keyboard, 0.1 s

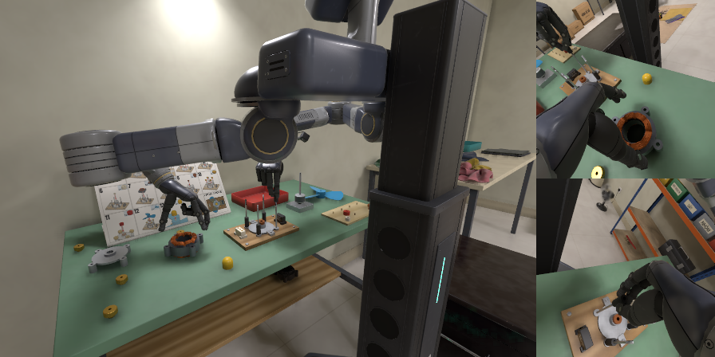R 18 250 761, 1 100 -6, -22 -6 -97, 2, tips 14 37 124, 24 59 125, 6 50 125, -10 43 56, -22 42 51. L -244 309 653, 2 95 -31, -100 0 -5, 96, tips 15 12 123, 24 -106 124, 6 -106 126, -10 -40 66, -21 -39 59. Base. Camera 388, 0 26 97, 100 2 0

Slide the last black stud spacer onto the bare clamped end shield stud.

R> x2 thumb 1 0 0
